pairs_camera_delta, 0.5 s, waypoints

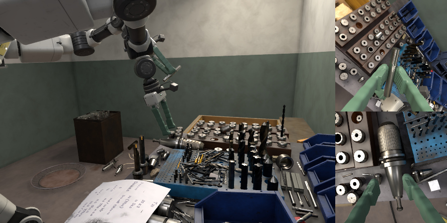R 3 66 888, 35 90 27, -33 38 -86, 44. L 13 -166 939, 67 72 -16, 11 -31 -95, 12. Camera 1169, -3 -97 -23

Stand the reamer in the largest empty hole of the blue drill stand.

R: position x=-6 y=-71 z=-68 rotation rx=+10.6 ry=-8.8 rz=-8.2 grip=-4 | L: position x=-4 y=+35 z=-57 rotation rx=+9.0 ry=+11.4 rz=-6.2 grip=-12
